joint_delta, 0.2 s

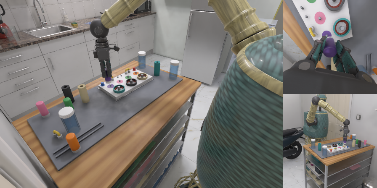R joints 137 17 32 98 -41 -55 -3, 763 -101 141, 0 0 -100, -70 72 0, 31. Torso joints 589. Base. Camera 168 403 546, 47 -65 -60, -82 -57 -2

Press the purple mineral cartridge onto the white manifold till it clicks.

R492504486499494512498492 B500500500
